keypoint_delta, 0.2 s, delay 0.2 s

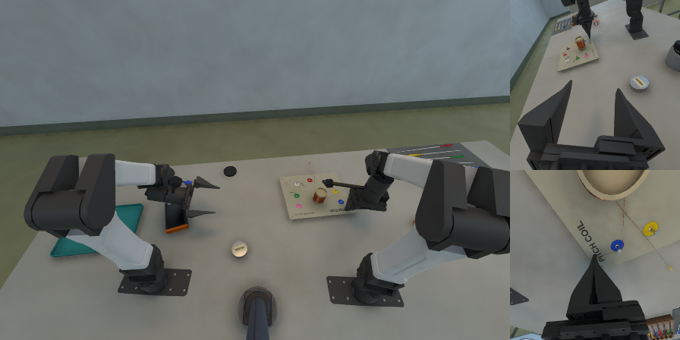R 332 619 380, 5 100 2, 18 -3 98, 0. L -128 516 351, 94 33 2, -13 42 -90, 75. Camera 645, 0 73 68, 100 0 0

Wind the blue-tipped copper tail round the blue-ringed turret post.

R455500523534496494535496494 L500500500
